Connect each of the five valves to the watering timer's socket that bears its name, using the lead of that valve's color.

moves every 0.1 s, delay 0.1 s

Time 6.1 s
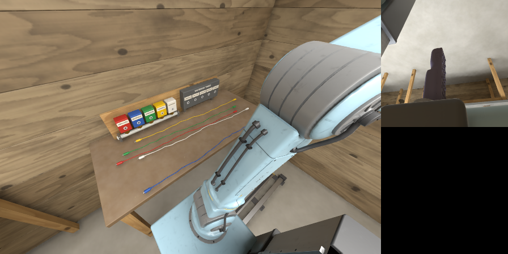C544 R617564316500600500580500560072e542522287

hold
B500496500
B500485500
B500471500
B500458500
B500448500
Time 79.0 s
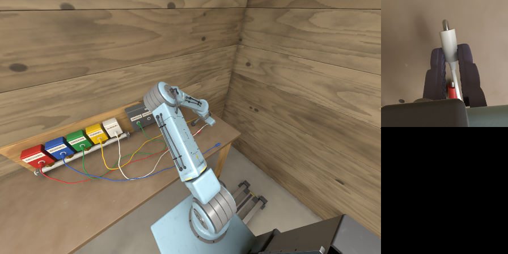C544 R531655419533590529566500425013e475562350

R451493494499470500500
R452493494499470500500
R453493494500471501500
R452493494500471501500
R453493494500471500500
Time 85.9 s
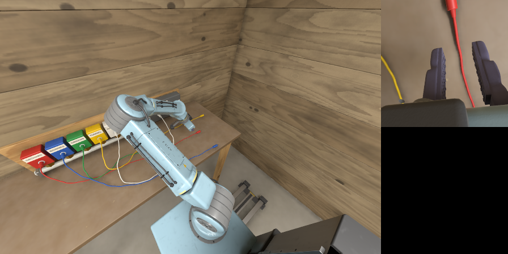C544 R502651403538590522551500414028e452563329

hold
hold
hold
R505503503
R511508506
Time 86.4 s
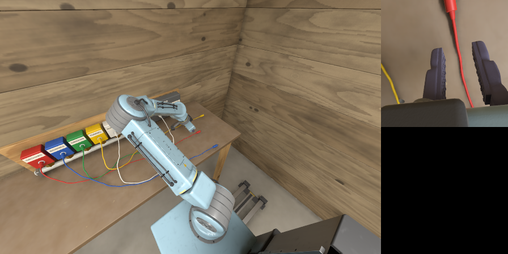C544 R503653404538590522552500414028e452564330

R519516511500499500500
R523522514
R520524511
R513522507
R506517504
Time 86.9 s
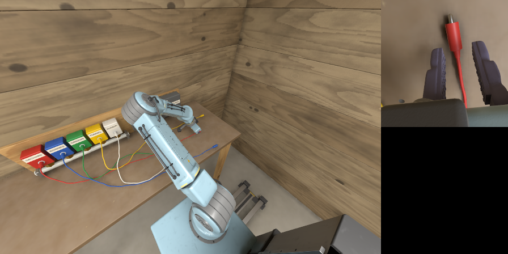C544 R513663409537590523552500415028e459568341

R503512502
R501506501
R500502500
hold
R500500500500499500473
hold
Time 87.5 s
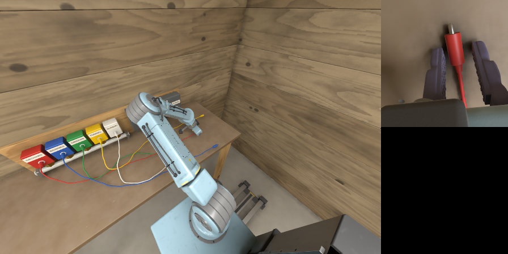C544 R514667410537590523552500415028e460570345

hold
hold
hold
hold
hold
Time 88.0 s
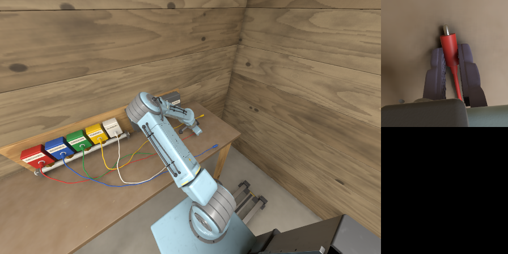C544 R514667410537590523553500415014e460570345

hold
R500494500e497499496
R499485500
R495472499500498500500
R492461499500495500500
R486456498500486500500
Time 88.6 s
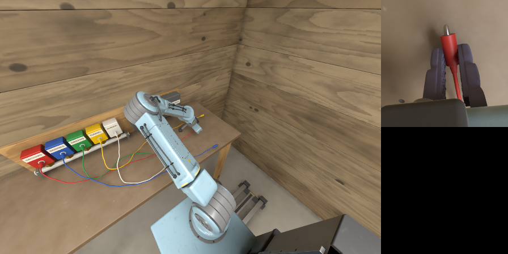C544 R513660410537590524554500416014e460567342

R481456498500478500500
R476461497500474500500
R469467497500473500500
R464477496501473500500
R459487494501473500500
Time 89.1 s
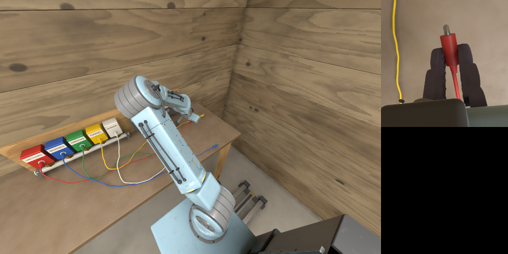C544 R502638409525590536582500443014e468547326

R455494493500473500500
R454499493500474500500
R455500493500473500500
R455500492500473500500
R455500493500473500500
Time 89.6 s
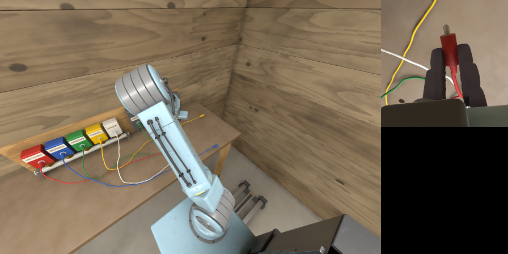C544 R478635405504590544600500491014e476538319

R454500492500473501500
R454501492500473501500
R456504491500474500500
R455512492500475500500
R457518493500479501500
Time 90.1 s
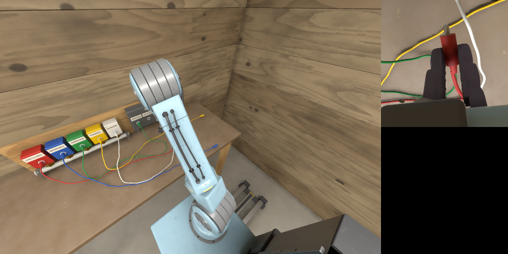C544 R453636401482589541591499541014e482536322

R464518500500487501500
R472517506500495500500
R483512509500499500500
R491506508
R497502505
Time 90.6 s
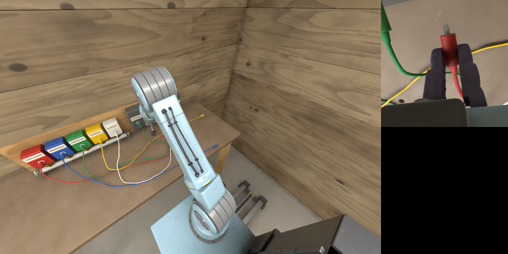C544 R435644401474589536580500560014e478543330

hold
R500500500
hold
hold
hold
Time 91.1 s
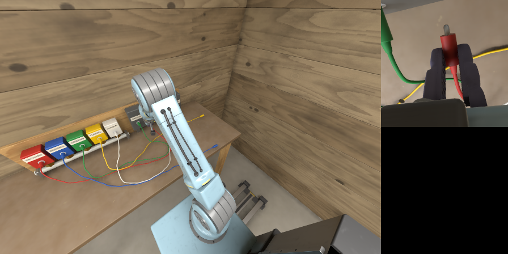C544 R434644403473589536580500559014e477544331

hold
R501498506
R501495512
R500495516
R499496516499500500500e495506505
R497497513e493506504
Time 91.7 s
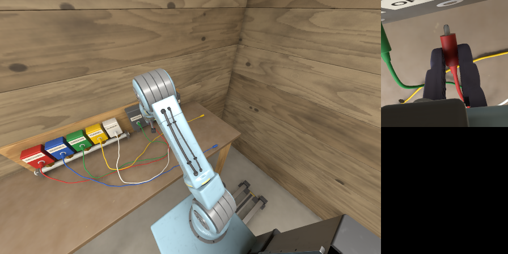C544 R434643407473589536580500559014e477545333

R495499508e495505503
R495499507e496505503
R494500507e496505503
R494500508501500500500e496505504
R494500508
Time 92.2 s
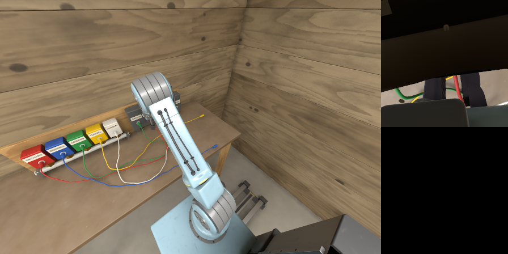C544 R432642412474590535580501559014e474548335

R495500507
hold
hold
R498500503
R501500499
R501500498
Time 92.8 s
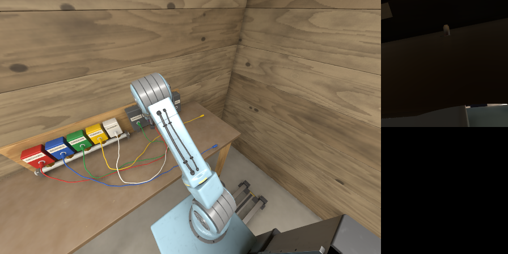C544 R432642412474590535580500559014e474549335

hold
hold
R500499499500500500513
R499499499
hold
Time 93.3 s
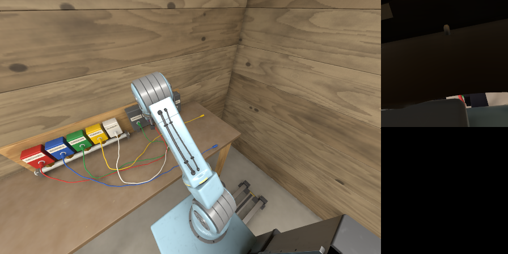C544 R432642412473589536580500560018e474548335

hold
hold
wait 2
R502495497
R506489493500502500500
R515483487500506500500
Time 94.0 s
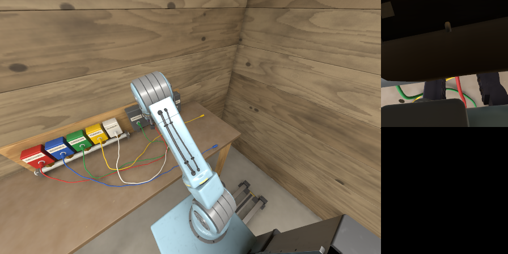C544 R433641411473589536581500559027e475548334

R523481483500510500500
R535486481500517500500
R544496481499524500500
R547503481499527500500
R548505482500528499500
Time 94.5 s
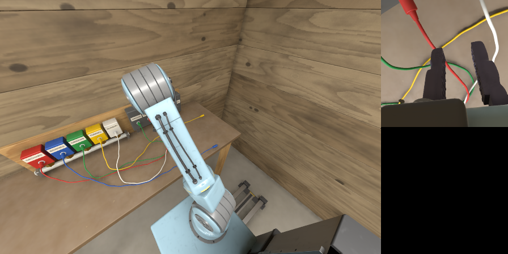C544 R450635402485590542595501532027e477539321

R548506483500527499500
R548507483500527500500
R548507483500528500500
R548507482500528499500
R548508481500528499500
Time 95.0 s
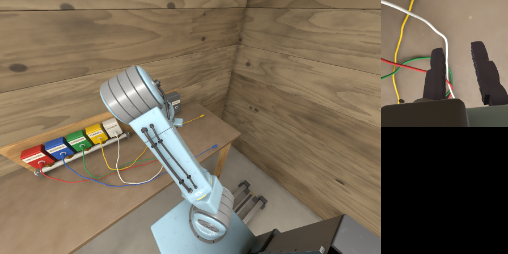C544 R476638392508590544598501482027e472537311

R548507481500528500500
R548507481499527500500
R549507481499528499500
R547507481500528499500
R547507481500527500500
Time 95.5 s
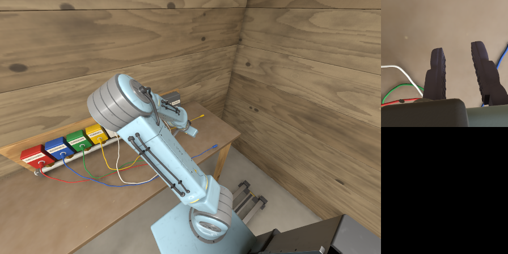C544 R502642381529590533576500435027e466540308

R548508481500523500500
R548511481500519500500
R537515486499511500500
R527518492499505499500
R515516497
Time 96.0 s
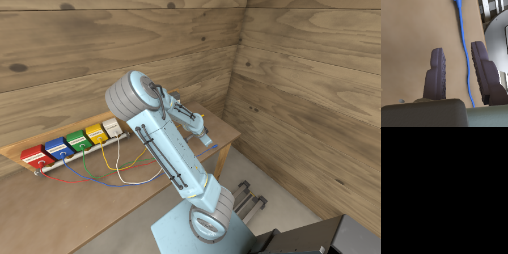C544 R525648372538590522550500414027e469542318

R507512499500500500500
R502506500
hold
hold
hold
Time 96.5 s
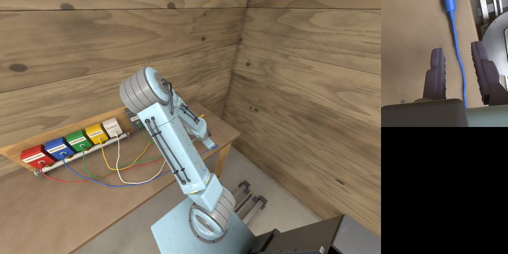C544 R528652372538590522550500413027e474542325

R505504503
R511508506
R518515511
R522520513
R520523512500501500500
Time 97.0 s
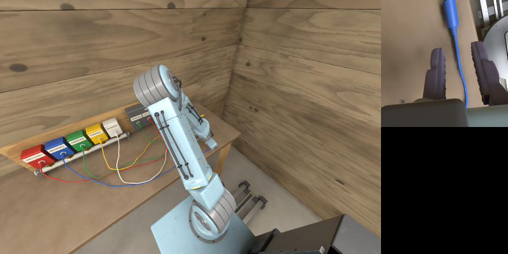C544 R533657375538590522550500413027e480543331

R514522507
R507518504
R504512503
R501506501
hold
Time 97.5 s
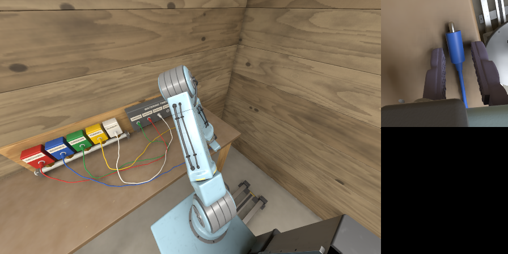C544 R539667378538590521549500413027e492547345

hold
R500500500500500500473
hold
hold
hold
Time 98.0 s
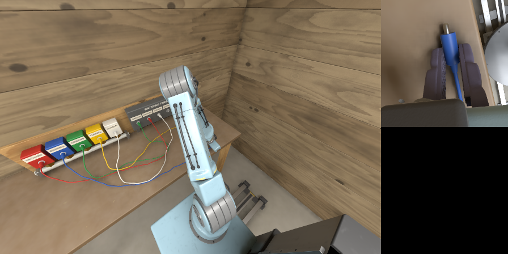C544 R539667378538590521549500413014e492547345

hold
hold
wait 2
R500494500
R498486501500499500500
R489476506500497500500
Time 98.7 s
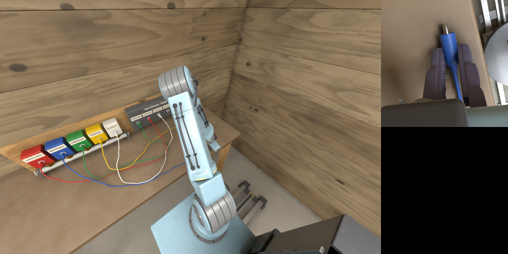C544 R539666378538590521549500413013e492547344

R480471513500493500500
R470476518500484500500
R466485521500477500500
R465490523501474500500
R465493522501473500500
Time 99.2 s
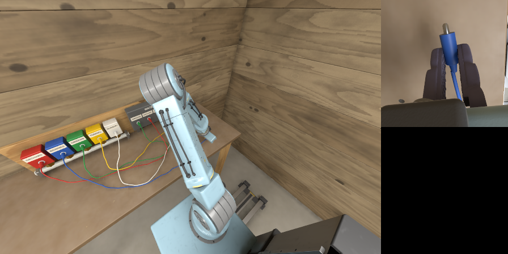C544 R527654386532590529567500426013e483542332

R465494522500472500500
R464493522500473500500
R465493521500473500500
R465493520500473500500
R465493520500473501500
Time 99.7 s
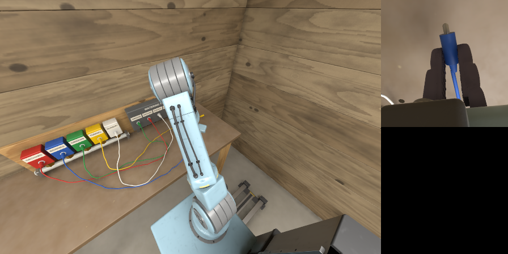C544 R508650398514590542595499469013e491538331

R464493520501473501500
R466493520501473500500
R465493520500473500500
R465494519500473500500e518506515
R465494519500474501500e516508516
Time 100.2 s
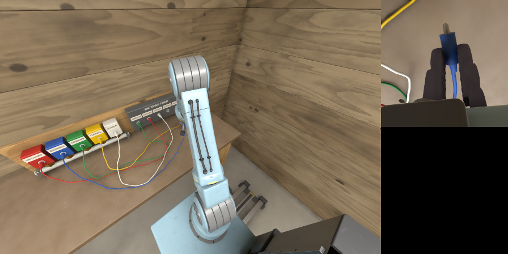C544 R489647409492590544598499520013e502538336

R463494520500475501500
R464495522500478501500
R468498522500485500500
R474501521500493500500
R482502515
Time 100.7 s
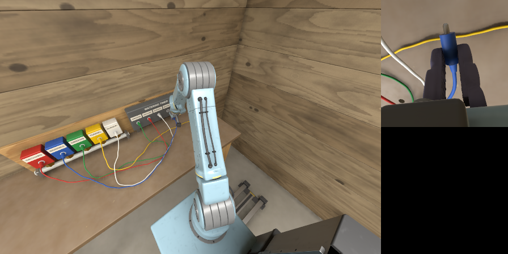C544 R470644420474590536581500558013e506544345

R490503510
hold
R499501501
hold
hold
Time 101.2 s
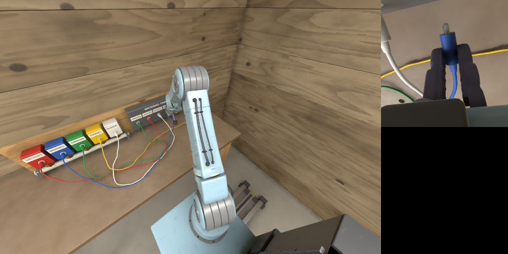C544 R464645425474589536581500559013e502547348

R501497506
R501495512
R500495515
R498496515
R496497512
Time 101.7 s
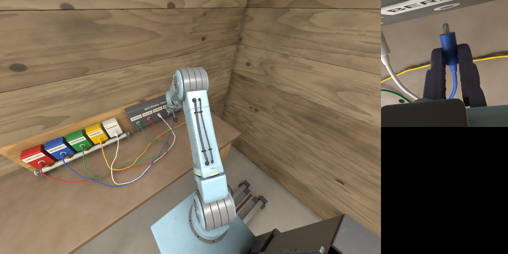C544 R464643430474589536581500559013e502549350

R495499509
R495499507
R495500508
R494500509
R493500510
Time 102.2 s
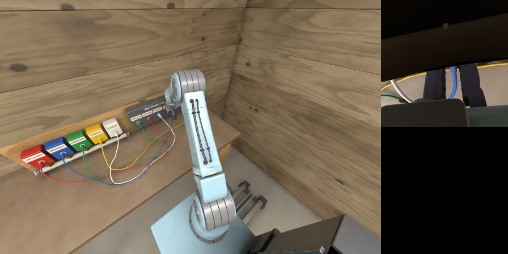C544 R462642434474590535581500559013e500551353

R493500509
R495500507
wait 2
R498500503
R501500499
R501499498
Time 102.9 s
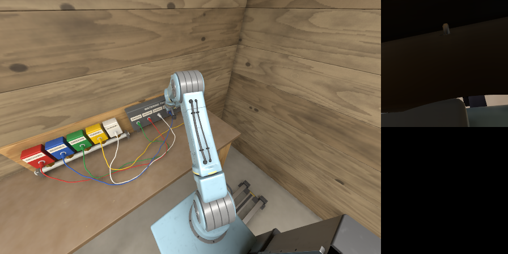C544 R462642434474590535581500559013e500552353

R501499498500500500500
hold
hold
R500499499500500500514
R499499499
hold
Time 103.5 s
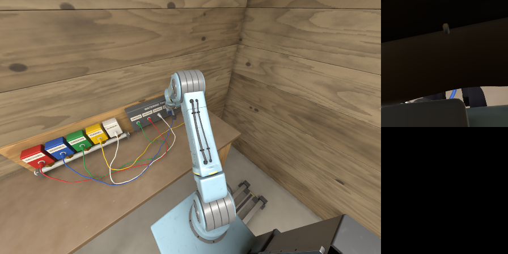C544 R462642434474590536581500559014e500552352

hold
hold
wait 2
R503494497500501500500
R507488494500504500500
R514484494500511500500
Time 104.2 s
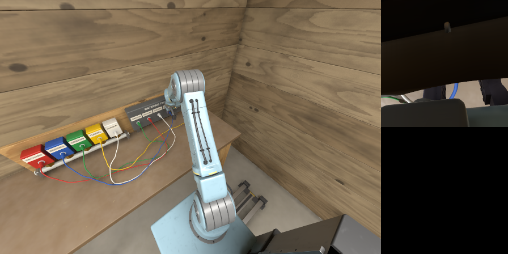C544 R462641433474590536581500559028e500551351

R521485496500518500500
R527490502500524500500
R530497507500527500500
R530504511499528500500
R531507512500529500500
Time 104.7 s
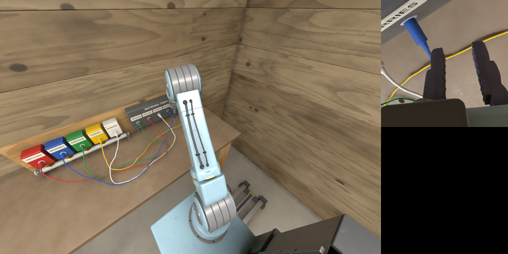C544 R474635433488590543596500527028e495546344

R531508513500529500500
R530508513500529500500
R530508513500529499500
R529508512500528499500
R529509511500528500500
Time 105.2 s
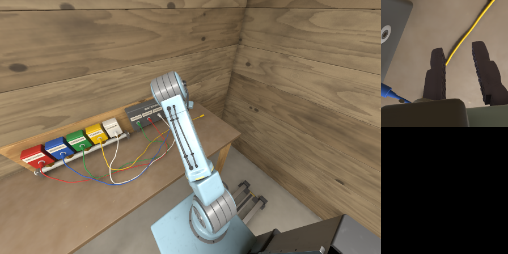C544 R491639440512590542596500473028e483554347

R530509511500529500500
R529510511500528500500
R528511511500526500500
R526516511500521500500
R522521510500514500500
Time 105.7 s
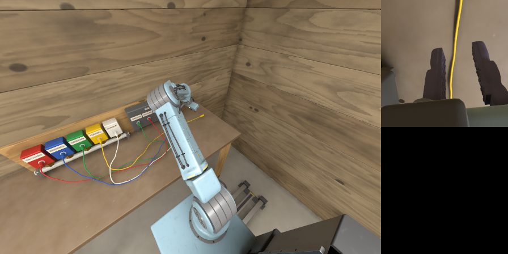C544 R507644446531590531570500428028e477568356

R514518506500507500500
R507512503
R502506501
hold
R500500500
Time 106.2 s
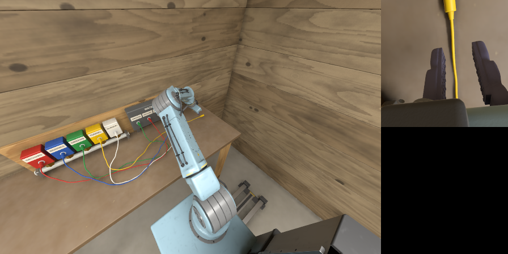C544 R514652449535590526559500420028e478576362

hold
hold
hold
R505503504500501500500
R511508508500502500500
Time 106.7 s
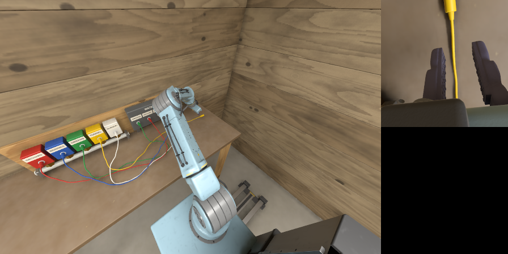C544 R514652449535590526559500420028e478576362

R519517513500504500500
R522522516500506500500
R519524514
R513522509500502500500
R506517505
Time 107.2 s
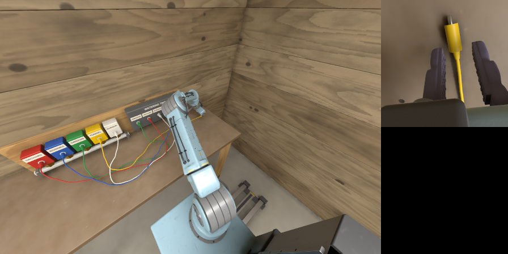C544 R523663456537590523554500416028e485586370

R503513503
R501506501
hold
R500501500500500500473
hold
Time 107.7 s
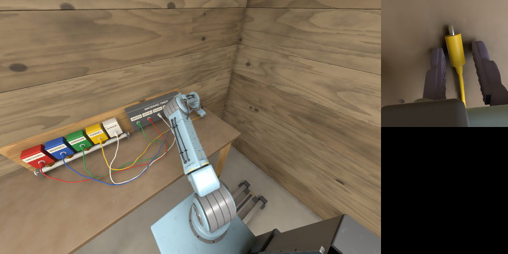C544 R524667457537590523553500415027e486591372

hold
hold
hold
hold
hold
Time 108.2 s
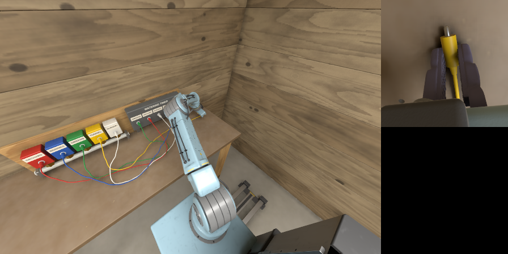C544 R524667457537590523553500415013e486591372

hold
R499494500
R498486499500499500500
R493477496500492500500
R488474493500485500500
R484477491500479500500
R481484490500475500500
